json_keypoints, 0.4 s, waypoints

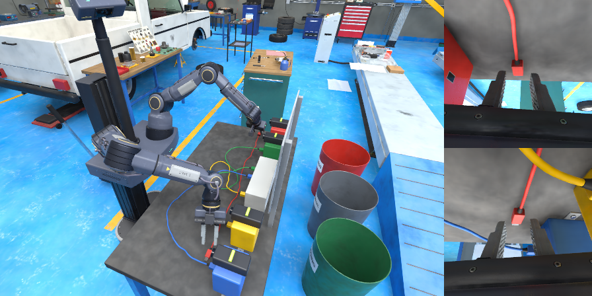R 601 -367 888, 16 -55 -82, 96 29 0, 33. L 591 427 887, 7 57 -82, -99 12 0, 33. Base. Camera 807 -785 1665, -28 75 -60, 93 36 0
{"right": {"points": [581.8, -301.6, 986.0, 576.0, -375.0, 887.6, 626.7, -359.8, 887.5]}, "left": {"points": [582.0, 358.5, 985.4, 564.5, 430.0, 887.1, 617.0, 423.5, 887.2]}, "base": [0.0, 0.0, 0.000]}

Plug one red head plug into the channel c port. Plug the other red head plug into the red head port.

{"right": {"points": [588.2, -323.9, 954.5, 582.9, -397.3, 856.1, 633.4, -381.7, 856.0]}, "left": {"points": [584.9, 379.1, 954.8, 567.4, 450.6, 856.5, 619.9, 444.1, 856.5]}, "base": [-0.1, 0.1, 0.000]}
